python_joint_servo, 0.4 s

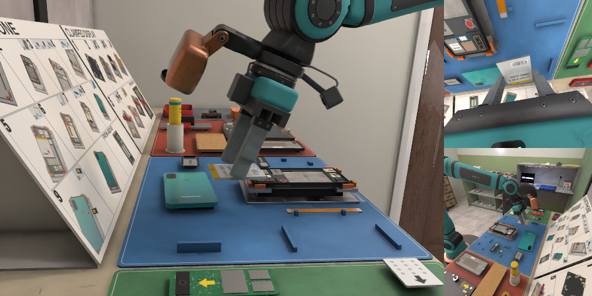R joints -17 -3 106 -5 55 13, 686 168 80, 37 3 -93, -10 100 0, 57. Camera 751 679 240, -9 -96 -26, -100 8 3
arm.servo_j([-0.288, -0.045, 1.851, -0.092, 0.957, 0.228])
arm.gripper.move(0.057)

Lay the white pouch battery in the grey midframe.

arm.servo_j([-0.214, -0.246, 2.044, -0.084, 0.971, 0.224])
arm.gripper.move(0.055)
